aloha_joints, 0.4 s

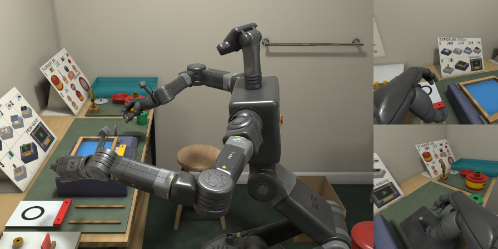R joints 94 35 -89 113 30 -90 145, 593 -101 134, 57 39 -72, 60 -80 5, 38, tips 15 21 125, 24 73 125, 7 73 125, -10 40 66, -21 39 60. L joints 76 84 -62 92 113 -38 20, 561 421 189, 30 -63 -72, -95 -22 -20, 70, tips 15 -4 124, 24 -89 125, 6 -89 125, -10 -41 66, -21 -39 60. Torso joints 203. Base. Camera 1 1318 831, 19 -88 -44, -98 -22 0
[1.327, 1.462, -1.076, 1.598, 1.976, -0.659, 0.344, 0.73, 0.015, -0.004, 0.124, 0.024, -0.089, 0.125, 0.006, -0.089, 0.125, -0.010, -0.041, 0.066, -0.021, -0.039, 0.060, 1.646, 0.607, -1.550, 1.976, 0.531, -1.578, 2.536, 0.39, 0.015, 0.021, 0.125, 0.024, 0.073, 0.125, 0.007, 0.073, 0.125, -0.010, 0.040, 0.066, -0.021, 0.039, 0.060, 0.203, 0.000, 0.000, 0.000]

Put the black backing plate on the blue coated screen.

[1.327, 1.462, -1.077, 1.599, 1.975, -0.658, 0.346, 0.72, 0.015, -0.005, 0.124, 0.024, -0.089, 0.125, 0.006, -0.089, 0.125, -0.010, -0.040, 0.065, -0.021, -0.039, 0.060, 1.581, 0.577, -1.573, 2.028, 0.398, -1.695, 2.788, 0.40, 0.015, 0.020, 0.125, 0.024, 0.073, 0.125, 0.006, 0.073, 0.125, -0.010, 0.041, 0.067, -0.021, 0.038, 0.060, 0.203, 0.000, 0.000, 0.000]
